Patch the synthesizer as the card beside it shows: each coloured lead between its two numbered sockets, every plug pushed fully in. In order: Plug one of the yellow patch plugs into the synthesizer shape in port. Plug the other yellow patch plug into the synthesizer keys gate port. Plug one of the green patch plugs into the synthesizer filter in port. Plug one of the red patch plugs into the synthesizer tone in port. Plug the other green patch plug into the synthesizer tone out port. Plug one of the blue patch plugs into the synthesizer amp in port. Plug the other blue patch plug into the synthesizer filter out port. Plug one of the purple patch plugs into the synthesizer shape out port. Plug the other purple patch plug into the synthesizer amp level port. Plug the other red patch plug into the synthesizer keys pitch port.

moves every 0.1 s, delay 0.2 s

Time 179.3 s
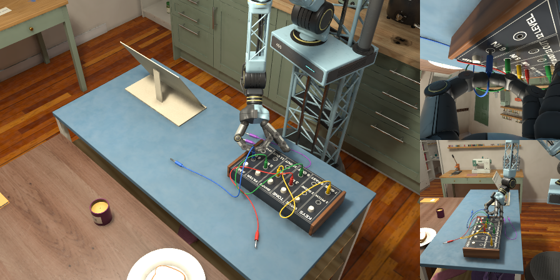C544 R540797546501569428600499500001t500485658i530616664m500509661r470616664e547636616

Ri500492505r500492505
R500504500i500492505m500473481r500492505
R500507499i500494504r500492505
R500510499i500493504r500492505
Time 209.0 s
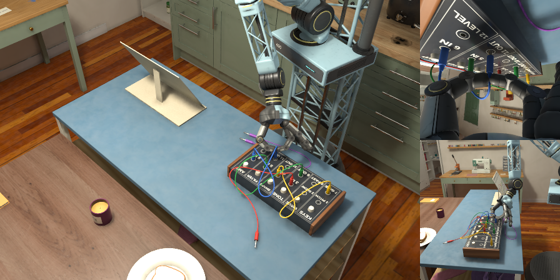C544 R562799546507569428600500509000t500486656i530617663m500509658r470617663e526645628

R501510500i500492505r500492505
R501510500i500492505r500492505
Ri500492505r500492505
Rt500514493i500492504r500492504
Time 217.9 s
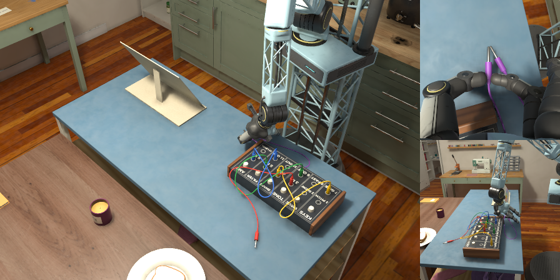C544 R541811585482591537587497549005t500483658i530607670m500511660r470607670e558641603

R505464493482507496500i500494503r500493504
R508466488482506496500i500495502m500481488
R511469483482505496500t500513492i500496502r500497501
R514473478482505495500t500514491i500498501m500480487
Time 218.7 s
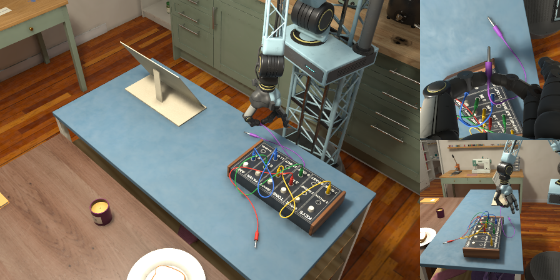C544 R549787573495600493593507535005t500483659i530598675m500511660r470597675e562618637

R519485470481502494500
R519487469481502494500t500516489i500498501m500476483r500499501
R521489469481501493500
R521491469482500493500t500517489i500497501m500475483r500497501
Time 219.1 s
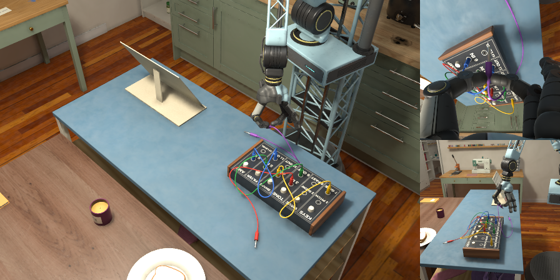C544 R558780559503593465595508529005t500483659i530599675m500511660r470599675e560616644

R520492468481500492500
R522495467481499492500e458522499
R521500468481499492500e454528492
R516510473482500492500e452535482
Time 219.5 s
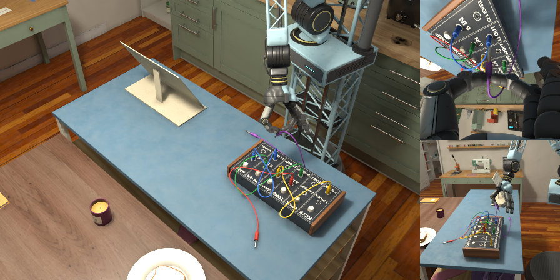C544 R566776548510583445596506527005t500483659i530596676m500511660r470596676e548621645

R512522480482500492500e452543472
R508531488485499493500e458546466
R505535496488499494500e463546468
R503531500492500496500e469541476
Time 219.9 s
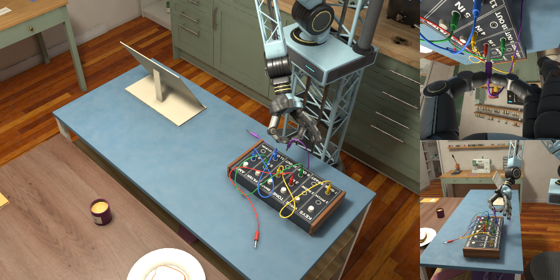C544 R572781537518566427597502526005t500483659i530595676m500511660r470595676e531636635

R501523502e479529484
R500513501t500515490i500498501m500479486r500498501
R500506500t500512493i500495502m500483490r500495502
Rt500510495i500496502m500487493r500496502
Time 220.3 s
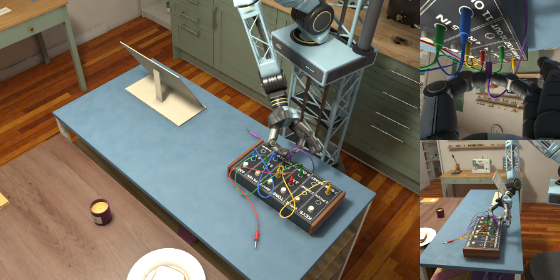C544 R573792537521558422596500526005t500483659i530595676m500511660r470595676e522648627

Ri500499500r500499501
Ri500501499r500501499
Ri500502499m500486492r500502499
hold
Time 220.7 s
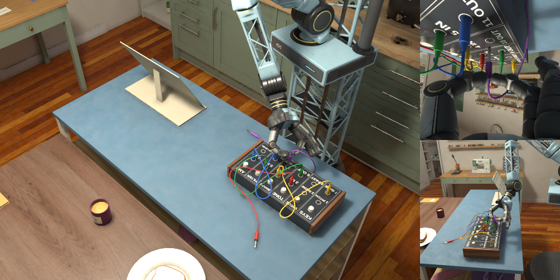C544 R573793537521558422596500526005t500483660i530593677m500511661r470593677e522649627

R500501501500500499500
R499503501501500497500
R498504501501500496500
R498504500
hold
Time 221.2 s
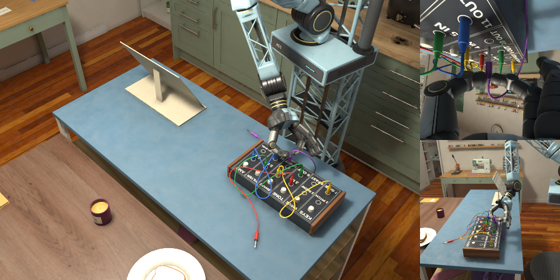C544 R573794537523559422596497526005t500483660i530594676m500511661r470594677e520651628

R500502500t500510493i500501500m500485491
Rt500512492m500482489r500501500
R500500501t500510494i500499500m500486492r500499500
Rt500511493i500499500m500483491r500499500
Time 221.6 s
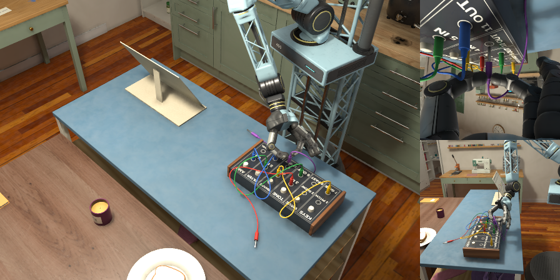C544 R573795537524558422596496526005t500483659i530595676m500511661r470594676e519652628

Rt500510494m500486492
Rr500501500
hold
hold
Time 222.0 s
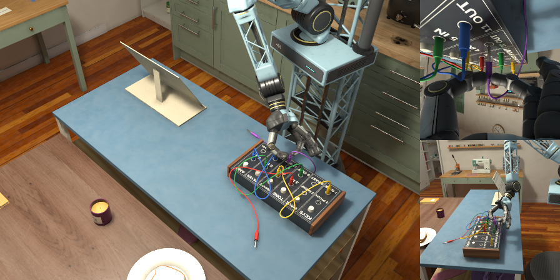C544 R573795537524558422596496526005t500483659i530594676m500511661r470594676e519652628

R500500500500500499500
R500500499
R500501499500500499500
R500503500
R500504501
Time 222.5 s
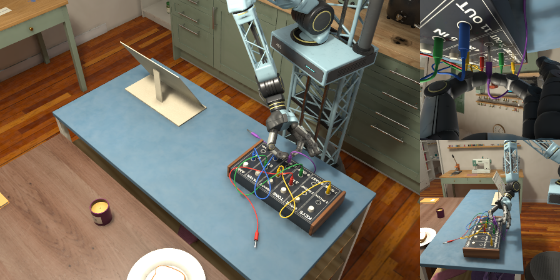C544 R573795537524558422596495526005t500483659i530594676m500511661r470594677e518652628

R500504501
R500503502
R499502504
R499501505
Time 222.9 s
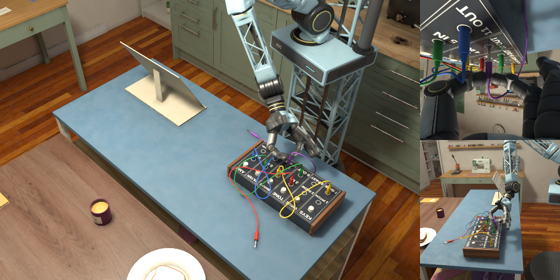C544 R573796537524558422596495527005t500483659i530594676m500511661r470594677e517654628

R499501505t500511493i500501500m500483490
R499503503t500513492m500481488
R500505501t500515491m500478486
R500506500t500516489m500476484
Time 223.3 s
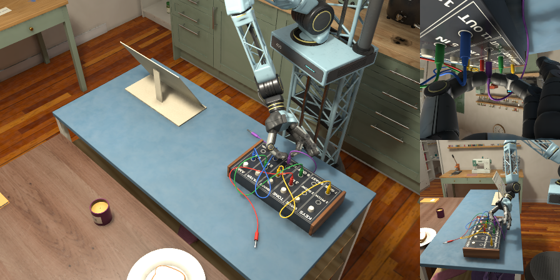C544 R572797539524558422596495527005t500483659i530595676m500511661r470594677e516654628

R500506500t500518488m500474482
R500507501m500473481
R500508501
hold
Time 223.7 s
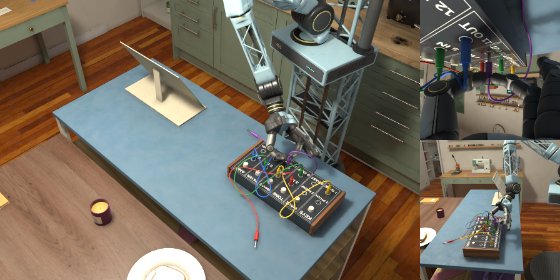C544 R572799539524558422596495527005t500483659i530595676m500511661r470594677e516656627

R500503501
hold
hold
hold
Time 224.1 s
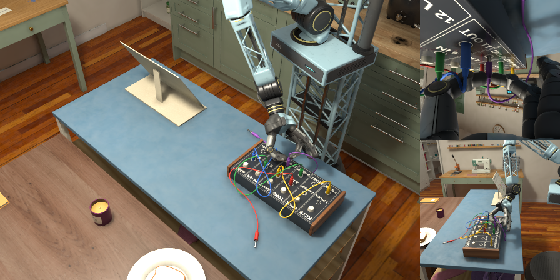C544 R572800539524558422596495527005t500483659i530595676m500511661r470594677e515657626

R500502500t500517489i500502499m500475483r500502499
R500501500t500509493i500513493m500487490r500513493
R499500500t500498498i500524485m500502497r500520488
R499499500501500500500t500494499i500521486m500509499r500521487
R500495498504500501500t500493500i500515489m500510500r500519487
R501493496507500502500t500493500i500509493
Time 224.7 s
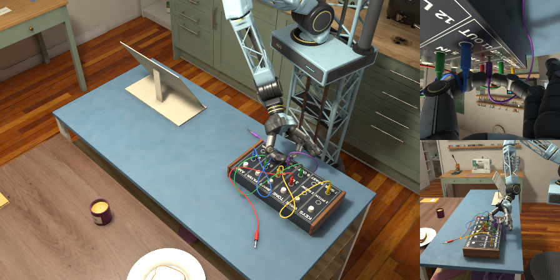C544 R572800538524558423596495527008t500482658i530615664m500514659r470613666e516657626

R502492494509500502500m500503500r500506495
R502494495509500502500i500503497
R501496497506500501500t500501500
Ri500501499
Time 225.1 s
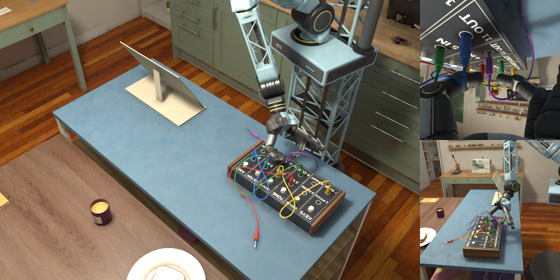C544 R573798537523567429596495526022t500476658i530623658m500521660r470624657e525648625

R499500500501500500500
hold
hold
Rt500501500m500499500
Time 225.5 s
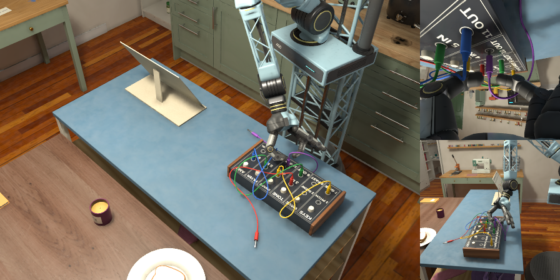C544 R573797537523569431596494526021t500477658i530625656m500521660r470624657e526646625

Rt500505500m500495500
hold
R501500500t500504500m500495500
Rt500503500m500495500
Rt500503500m500495500
